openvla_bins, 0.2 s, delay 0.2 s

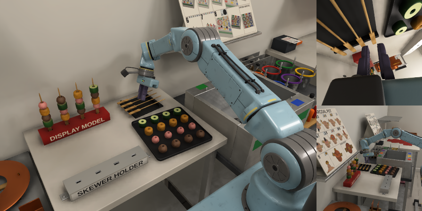R -75 -38 1095, -23 96 16, 59 27 -76, 15. Base. Camera 669, 0 -82 -57

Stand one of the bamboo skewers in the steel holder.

131 141 134 128 128 128 52 128 128 128
